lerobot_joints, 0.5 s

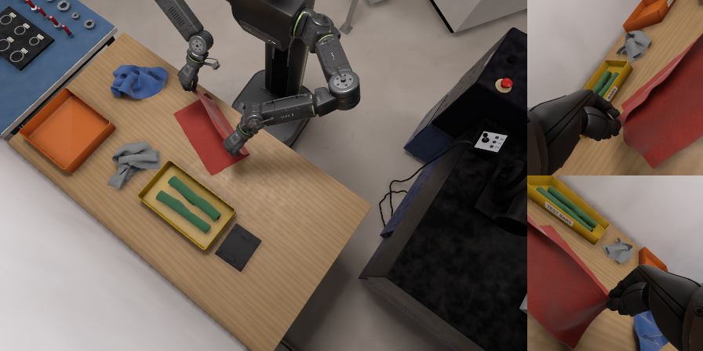R joints 137 26 -132 129 -104 63 -64, 450 -102 964, -2 1 -100, 97 -26 -2, 0, tips 12 36 104, 19 41 105, 4 42 106, -10 38 102, -23 40 91. L joints 115 47 -121 106 81 -44 39, 559 163 940, -3 1 -100, -91 42 3, 0, tips 13 -46 100, 19 -51 107, 4 -34 100, -11 -39 102, -23 -40 92. Torso joints 650. Base. Camera 877 506 2095, -24 -16 -96, -55 84 0
{"right_j1.pos": 136.6, "right_j2.pos": 25.9, "right_j3.pos": -132.1, "right_j4.pos": 129.1, "right_j5.pos": -104.1, "right_j6.pos": 63.2, "right_j7.pos": -64.4, "right_grip.pos": 0, "right_thumb_x.pos": 12.5, "right_thumb_y.pos": 36.4, "right_thumb_z.pos": 104.4, "right_index_x.pos": 18.5, "right_index_y.pos": 41.0, "right_index_z.pos": 105.2, "right_middle_x.pos": 4.5, "right_middle_y.pos": 42.2, "right_middle_z.pos": 105.9, "right_ring_x.pos": -10.3, "right_ring_y.pos": 37.8, "right_ring_z.pos": 102.2, "right_little_x.pos": -22.6, "right_little_y.pos": 40.0, "right_little_z.pos": 91.2, "left_j1.pos": 115.0, "left_j2.pos": 47.0, "left_j3.pos": -121.0, "left_j4.pos": 105.5, "left_j5.pos": 81.1, "left_j6.pos": -44.1, "left_j7.pos": 39.0, "left_grip.pos": 0, "left_thumb_x.pos": 12.9, "left_thumb_y.pos": -45.5, "left_thumb_z.pos": 100.3, "left_index_x.pos": 19.2, "left_index_y.pos": -50.8, "left_index_z.pos": 107.0, "left_middle_x.pos": 4.3, "left_middle_y.pos": -34.0, "left_middle_z.pos": 99.7, "left_ring_x.pos": -10.7, "left_ring_y.pos": -38.7, "left_ring_z.pos": 102.0, "left_little_x.pos": -22.9, "left_little_y.pos": -40.1, "left_little_z.pos": 91.8, "t1.pos": 650.0, "forward.pos": 0.0, "left.pos": 0.0, "turn_left.pos": 0.0}

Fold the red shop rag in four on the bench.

{"right_j1.pos": 123.8, "right_j2.pos": 32.0, "right_j3.pos": -130.6, "right_j4.pos": 119.1, "right_j5.pos": -109.5, "right_j6.pos": 63.0, "right_j7.pos": -74.6, "right_grip.pos": 0, "right_thumb_x.pos": 18.4, "right_thumb_y.pos": 74.0, "right_thumb_z.pos": 79.6, "right_index_x.pos": 14.1, "right_index_y.pos": 18.3, "right_index_z.pos": 92.6, "right_middle_x.pos": 4.1, "right_middle_y.pos": 30.0, "right_middle_z.pos": 99.1, "right_ring_x.pos": -10.3, "right_ring_y.pos": 38.6, "right_ring_z.pos": 102.2, "right_little_x.pos": -23.1, "right_little_y.pos": 40.4, "right_little_z.pos": 91.7, "left_j1.pos": 108.3, "left_j2.pos": 37.1, "left_j3.pos": -120.2, "left_j4.pos": 91.7, "left_j5.pos": 86.2, "left_j6.pos": -42.5, "left_j7.pos": 33.7, "left_grip.pos": 0, "left_thumb_x.pos": 17.7, "left_thumb_y.pos": -69.9, "left_thumb_z.pos": 82.7, "left_index_x.pos": 15.9, "left_index_y.pos": -23.5, "left_index_z.pos": 94.2, "left_middle_x.pos": 3.8, "left_middle_y.pos": -34.7, "left_middle_z.pos": 100.5, "left_ring_x.pos": -10.7, "left_ring_y.pos": -39.1, "left_ring_z.pos": 102.0, "left_little_x.pos": -22.9, "left_little_y.pos": -40.1, "left_little_z.pos": 91.8, "t1.pos": 649.7, "forward.pos": 0.1, "left.pos": 0.1, "turn_left.pos": 0.0}
